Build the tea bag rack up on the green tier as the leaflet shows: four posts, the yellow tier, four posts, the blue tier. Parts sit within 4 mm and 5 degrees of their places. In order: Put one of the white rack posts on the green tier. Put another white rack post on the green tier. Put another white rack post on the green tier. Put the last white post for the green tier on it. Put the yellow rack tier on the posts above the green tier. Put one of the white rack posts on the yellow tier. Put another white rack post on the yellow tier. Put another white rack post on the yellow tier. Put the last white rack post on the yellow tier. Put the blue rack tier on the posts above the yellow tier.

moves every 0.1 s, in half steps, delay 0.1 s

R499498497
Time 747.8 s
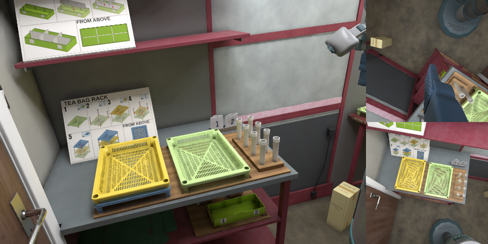C526 R642575441500600499413499451090e626443377

B503504500
B509514500
B517527500
B523538500
B527544499
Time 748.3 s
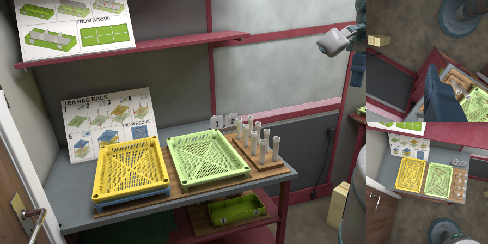C526 R629575442499600499413499451090e613443377

B528545499
B525540500
B519530500
B511518500
hold
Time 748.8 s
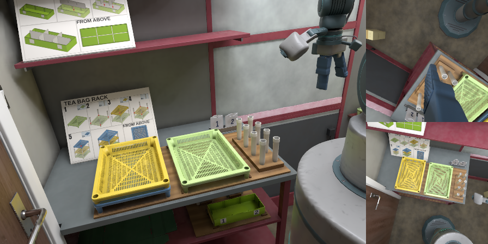C526 R607575443500600499413499451090e592443378

hold
hold
hold
hold
R495496496
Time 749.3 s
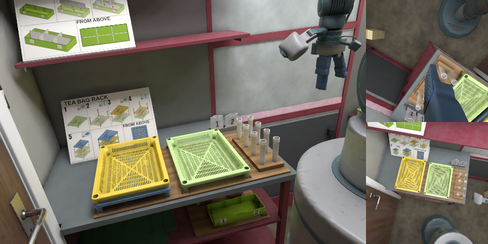C526 R607575443499600499413499451090e592443378

hold
hold
hold
hold
R472514499507504499460
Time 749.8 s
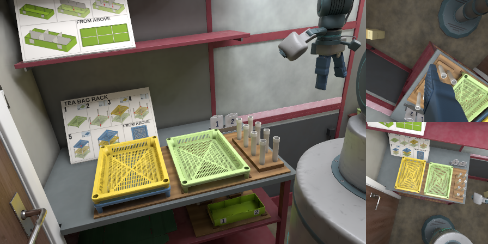C526 R608575443499600499413499451090e592443378

R446532503516506498460
R429544502524510499460
R423546502529514504460
R423546502531516504472
R428546502531516504500
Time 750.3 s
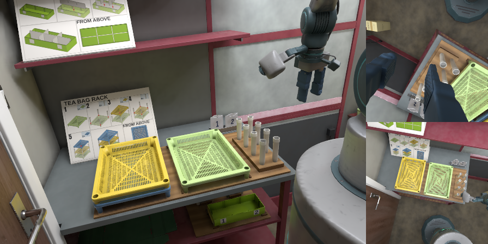C526 R590587444501598520408509462049e585443380

R429548498530516506500
R428548495529516508500
R425552492528518510500
R422556489529516513500
R429562483529514514500
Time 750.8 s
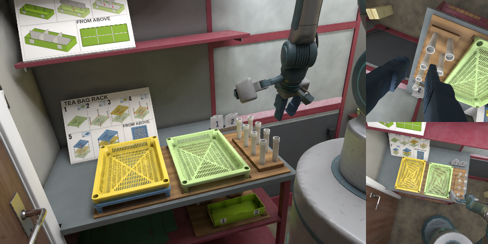C526 R571602444500590545403510480030e574452393

R436568481526512515500
R450578481522512514500
R462584482519512512500
R481578488516512509500
R499562493512510507500
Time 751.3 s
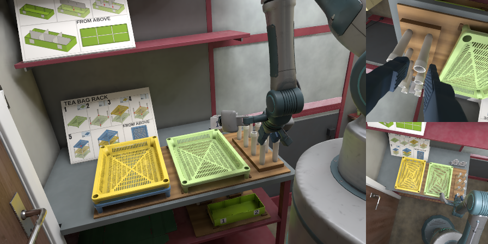C526 R559623440498579561400503494030e557478414

R504534495508506506500
R502510496
hold
hold
hold
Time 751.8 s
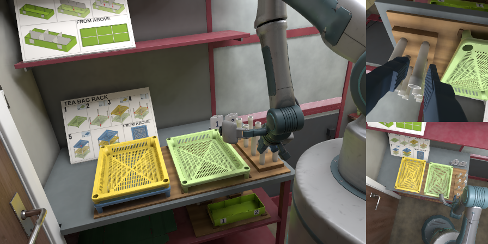C526 R560628440498577564400500496030e555486419

hold
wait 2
R499504506
R498516519
R498536534
R500550541
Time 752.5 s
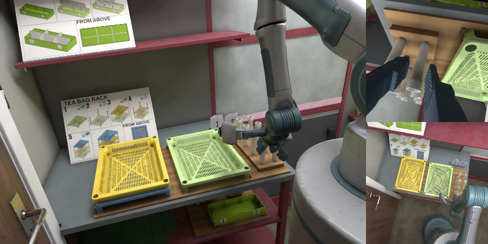C526 R559632444498577564400501496030e556489421

R504540532
R506520518
R504506506
hold
R499498497
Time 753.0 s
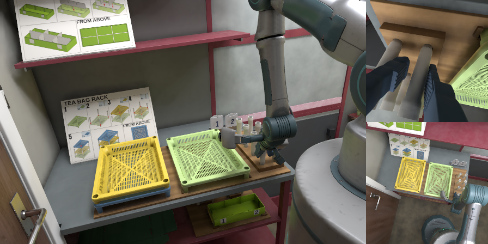C526 R560639450498577564400500496030e558495424

R499498497500500500470
hold
hold
hold
R501492498
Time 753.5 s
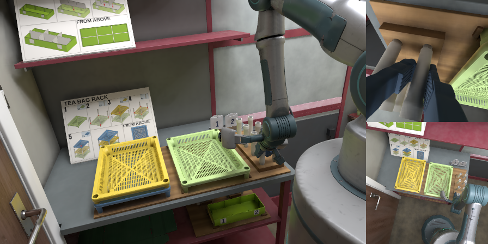C526 R560639450498577563400500496019e558495424

R499474497
R498454495
R483446484492506499500
R467450475483512499500
R450460465476516501500
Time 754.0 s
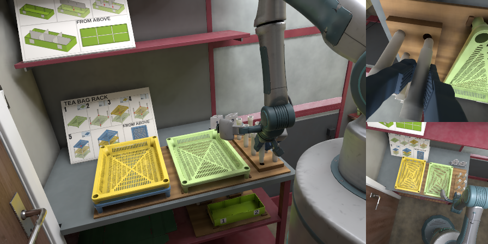C526 R557628447501581559400500501019e554481416

R439470459473518502500
R438478456476516501500
R446486459480512502500
R469492476487506501500
R491496492
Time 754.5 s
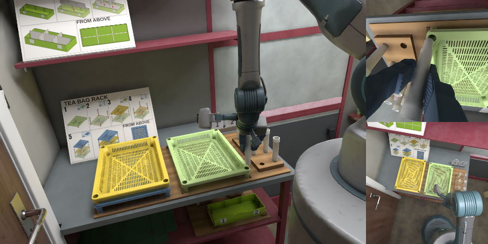C526 R543624437507591541401502514019e543470403

R501498498499500502500
hold
R503498499
hold
hold
R502516505
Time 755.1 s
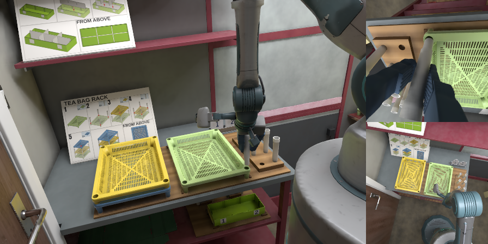C526 R543624438506591541401501514019e543470403

R502534510
R502530510
R501516507504498500500
R502504496516498498500
R499498487528500497500
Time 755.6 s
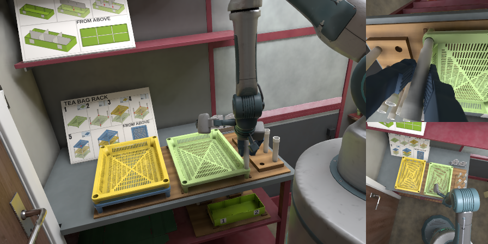C526 R543630440507589545401501513019e541477408

R498498484535500495500
R498500484533500494500
R499506487521500496500
R501512494
R503516499
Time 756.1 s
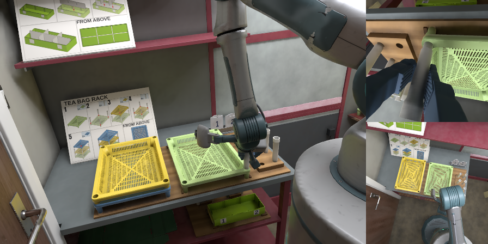C526 R543632437510576564401502513019e529488408

R503516499
R501510498
R501502498
hold
hold
hold
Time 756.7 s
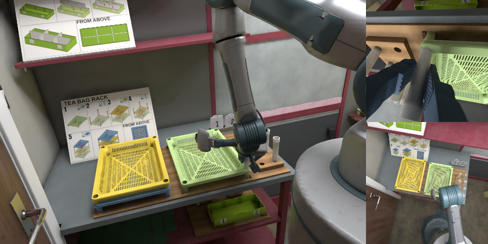C526 R543634437510577563401501513019e528491409

R501498498500500500515
hold
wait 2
R502496496
R496482485
R490462472
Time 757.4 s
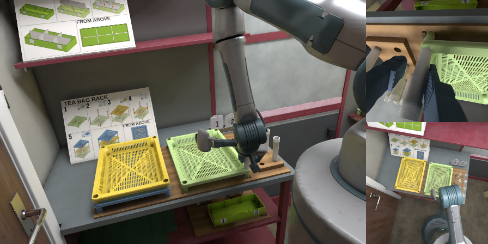C526 R543634436510577563401502513034e527490407

R489442459
R491434455
R490434472
R493442497500500500496
R501454524
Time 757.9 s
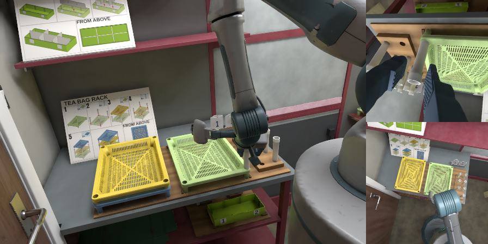C526 R540618428509577564401501513034e527473395

R509464545
R520480565500496500500
R534498578500492500500
R548518577500492500500
R556532567500492500500
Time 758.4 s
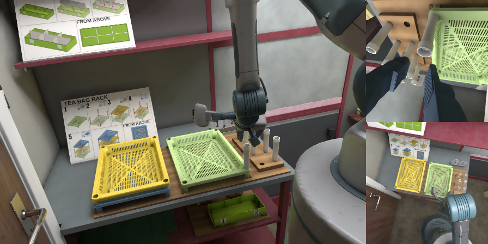C526 R545613444507577563400502509030e543470402

R554542547501494503500
R547540529501496503500
R526524511
R509506499
R500498496501500498500
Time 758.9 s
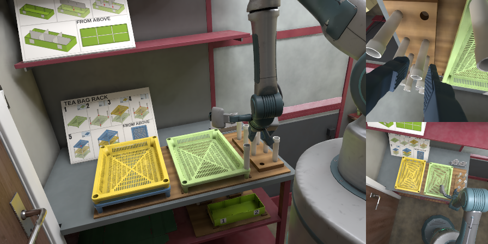C526 R555623454504577563400500505030e553478413

hold
hold
R501526522
R502556546
R504566556
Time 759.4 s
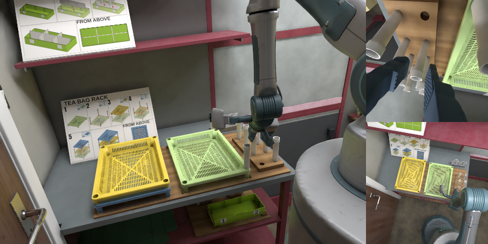C526 R556627457504577564400501505030e553484417

R503558549
R506538531
R506520516
hold
R500500500
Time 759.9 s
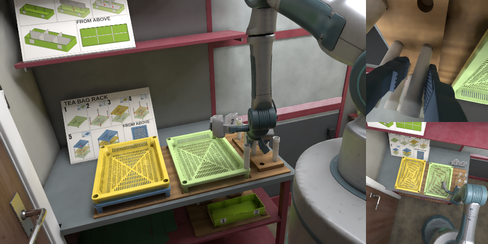C526 R557639467504577564400501505030e555494423

R499498497500498500470
hold
hold
hold
R501492498
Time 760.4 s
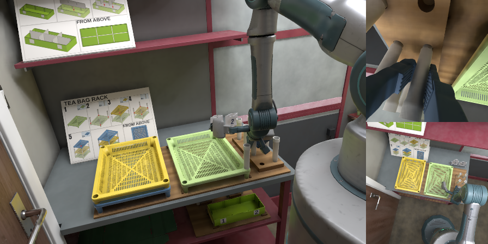C526 R557639467504577563400501504019e555494423

R501474498
R496454494
R476448481498494499500
R452454464496486498500
R433456452494480498500
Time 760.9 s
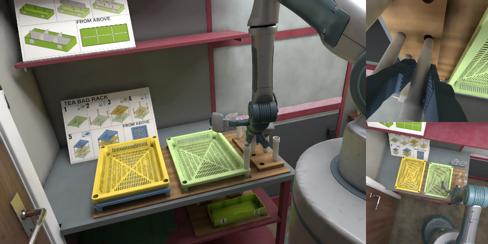C526 R553630465502578563400501501019e553484417

R424458444493476497500
R417466441490474498500
R410478440488472497500
R407492443488470497500
R404504444490468498500
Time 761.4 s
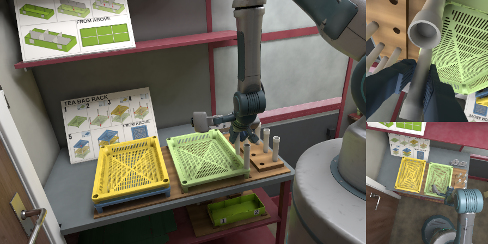C526 R531622450490583555403504478019e541474405

R404510446490468498500
R405508447488468497500
R405504447488468497500
R406502445490470498500
R404500444490472498500
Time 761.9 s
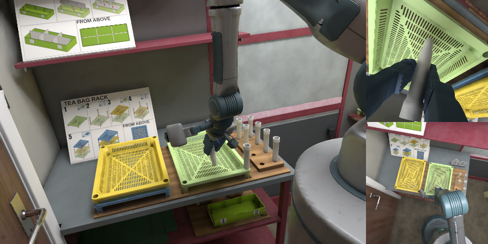C526 R506624436479588543413504450019e527473395

R406498445490472498500
R415496449492476499500
R429496457493482501500
R459496474496490500500
R487496490497496501500
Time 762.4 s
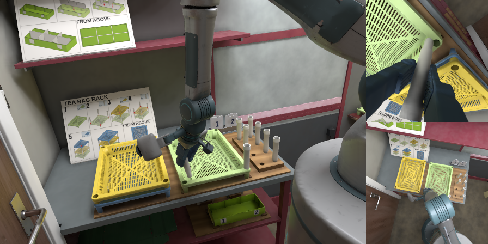C526 R483624423473591532425501433019e518473386

hold
hold
hold
hold
R504498500
hold
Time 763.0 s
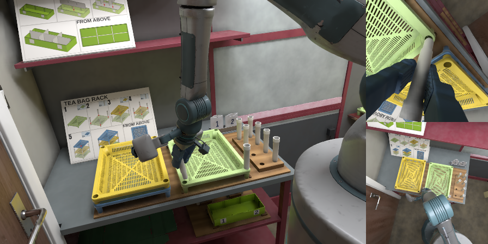C526 R482624422472591531426500433019e519473386

hold
hold
R498514504
R494532508
R494530508
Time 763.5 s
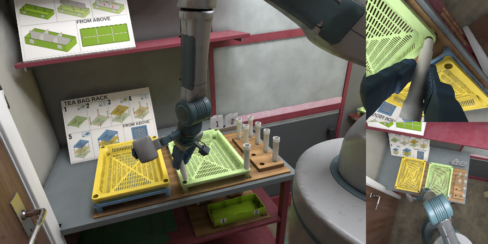C526 R482628423473591530426500433019e517477388

R497516507503500503500
R505504498512500512500
R510496491522500520500
R512496488526500522500
R512500488524500521500
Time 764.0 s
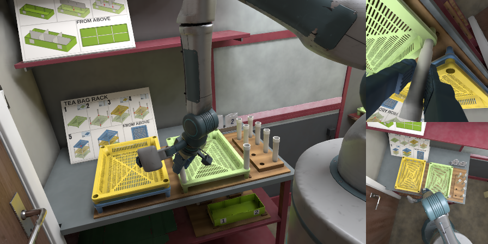C526 R482630423462583542426500433019e514482390

R509506493516500513500
R506514496
R503516499
R503516499
hold
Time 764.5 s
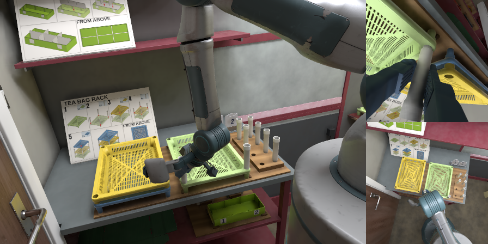C526 R483634422458577548426501433019e510489391

hold
hold
R503500499499500502515
hold
hold
hold
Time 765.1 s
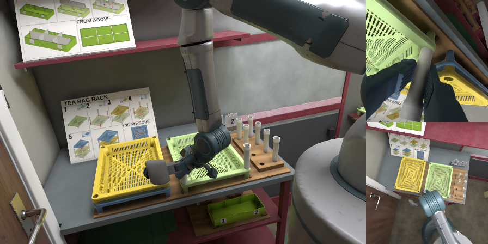C526 R483635422457577547426500433025e510490392

R502496501
hold
R505494498
R511480485
R518462473
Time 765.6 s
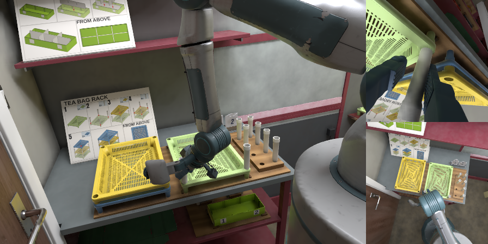C526 R484634421457577547426500433034e511488391

R531446463
R540444463500502500500
R546460478502506501500
R552480500504510502496
R559492534506514502500
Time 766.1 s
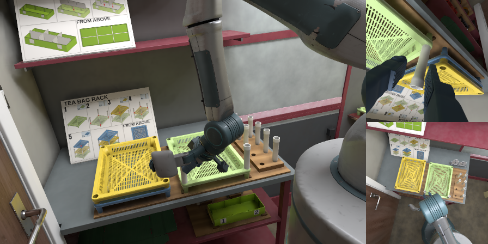C526 R493622414458576549424501435034e515478388

R569494562508518501500
R574488575507522503500
R575482580509526504500
R577478580511528505500
R577478579512530503500
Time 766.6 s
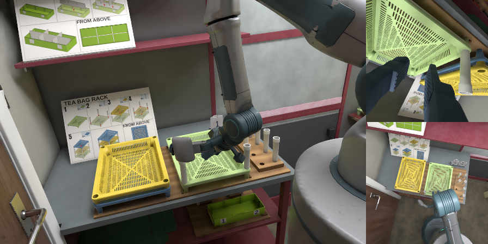C526 R512620432467572562413502451030e528479401

R578482577512530503500
R580486578511530505500
R583494575511530505500
R585504571512528503500
R585516567510526502500
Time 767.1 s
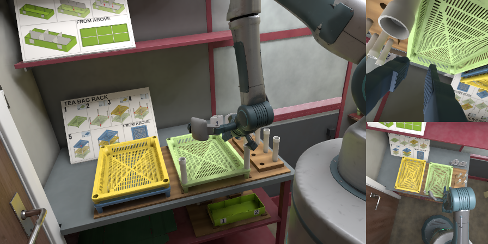C526 R533617453483564575403502477030e543482412

R583526561510526502500
R574534551507522503500
R560538539506516502500
R533524519
R510506502503504499500
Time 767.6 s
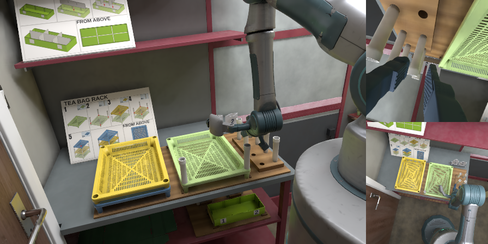C526 R553626467496559581400500495030e553493422

hold
hold
hold
hold
R498498499
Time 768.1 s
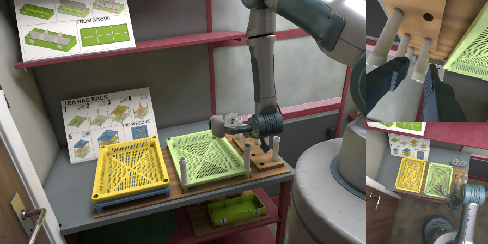C526 R553626467497558581400501496030e553494422

hold
hold
hold
R497518527
R496540559
R498550571
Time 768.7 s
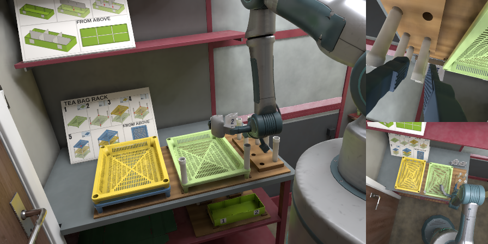C526 R552629472497558582400501496030e553498424

R499544563
R502528542
R504514521
hold
R500498500
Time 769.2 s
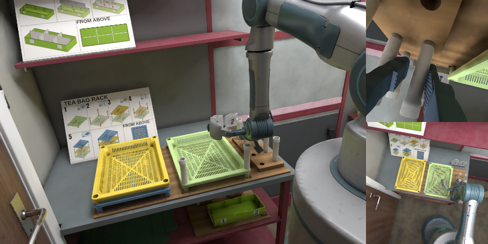C526 R553638485497558581400501496030e556506427

R498498499500498500470
hold
hold
hold
R500492496
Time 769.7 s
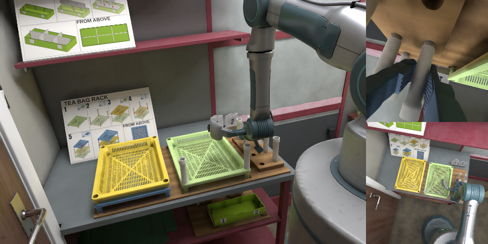C526 R553638485497558581400501495019e556506427

R500472496
R496450498498500499500
R479438504492500499500
R458436512487500499500
R441440531480502500500
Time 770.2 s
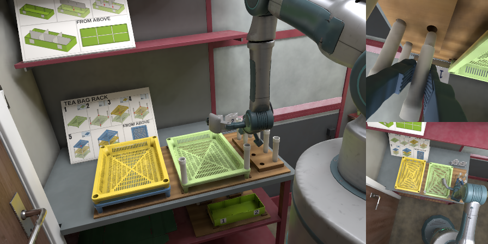C526 R550628486497561579400501495018e554492422

R432448547475502498500
R432464562473500497500
R436482575477498499500
R444500585486498503500
R452512588
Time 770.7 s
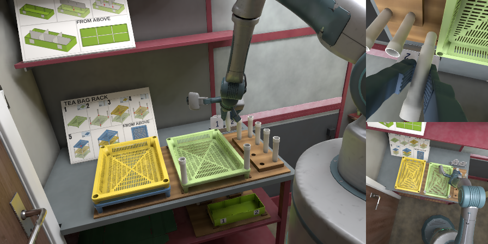C526 R532619503499576565400501496019e549488418

R462516579499500502500
R471516564
R483510534
hold
hold
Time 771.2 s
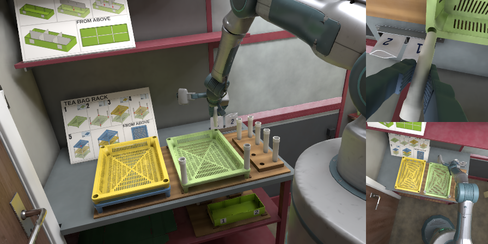C526 R523624520497578563400500496019e547499422

hold
hold
hold
R504500495
R507500494
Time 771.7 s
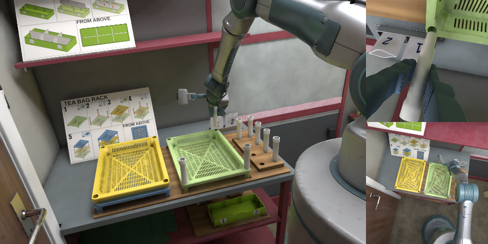C526 R524624520497577563400500496018e547499422

hold
hold
hold
R499514502501498498500
R497532507
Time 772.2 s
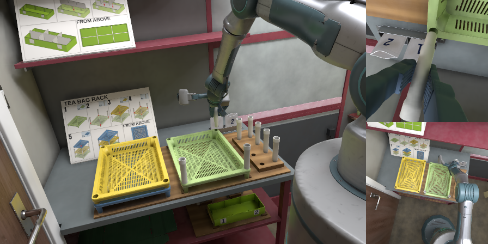C526 R524624520498577563400500496018e547500423

R499532508
R500516504503498499500
R504502495512500498500
R505496487522500500500
R504496484526500500500
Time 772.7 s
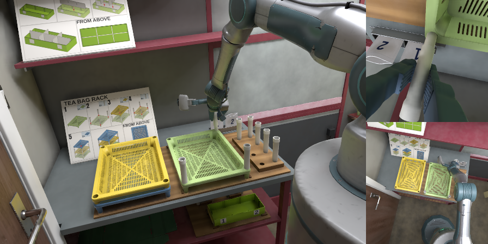C526 R524630521498574568400501495018e546505424

R503498482530500502500
R503502482528500501500
R501508487518500499500
R501512494
R500516496
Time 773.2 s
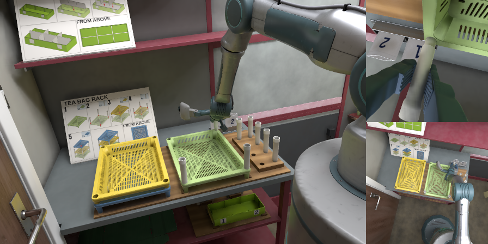C526 R524631518497558582400502495018e543510424

R502516496
hold
hold
hold
hold
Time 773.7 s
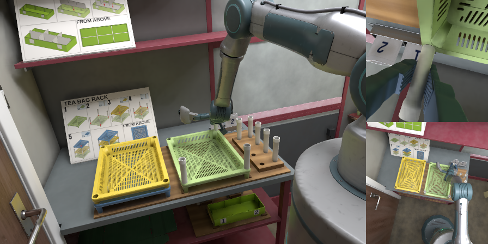C526 R524634518497558582400502495018e543511424

R502500496500500500515
hold
hold
hold
R501492492
R498480473
